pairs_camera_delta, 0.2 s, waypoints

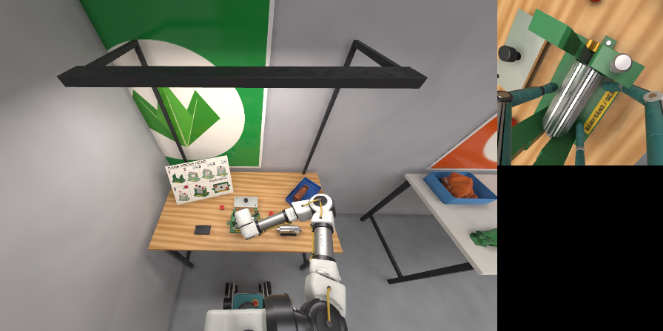R -23 378 1086, 1 41 91, -2 91 -41, 88, tips 0 -50 200, 44 25 200, -44 25 200. Base. Camera 1109, 0 -66 -76

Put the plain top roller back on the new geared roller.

position x=+0 y=-21 z=-24 grip=+1 thumb thumb_x=+0 thumb_y=+0 thumb_z=+0 index index_x=-1 index_y=+0 index_z=+0 middle middle_x=+0 middle_y=+0 middle_z=+0 | base forward=+0 left=+0 turn_left=+0.0
